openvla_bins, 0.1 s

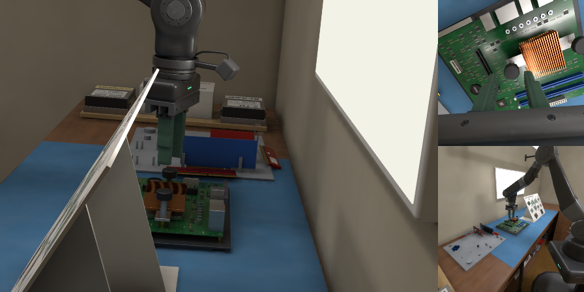R -76 12 1137, -7 96 27, -31 24 -92, 35. Base. Camera 1171, 7 -96 -26

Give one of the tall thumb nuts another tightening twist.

128 129 128 128 128 128 82 128 128 128
